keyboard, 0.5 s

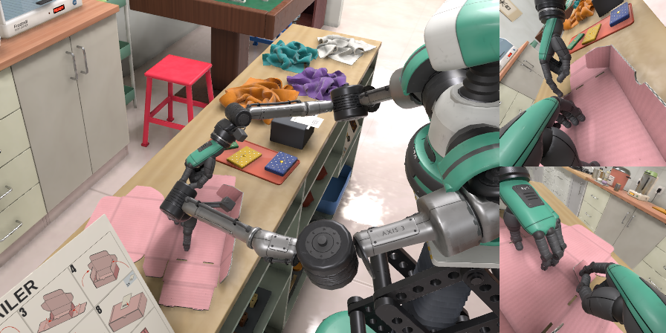R -81 844 1023, 6 95 -31, -97 -2 -25, 0, tips 33 78 95, 32 105 122, 5 40 64, -10 38 59, -22 37 55. L -105 856 877, -2 100 1, 8 1 -100, 65, tips 14 -6 124, 20 -86 125, 4 -87 125, -12 -90 122, -27 -92 108. Base. Camera 873, 3 59 80, 100 -5 0

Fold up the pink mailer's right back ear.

R> a1 r7 s7 i3 q2 index -5 4 -1 L> z3
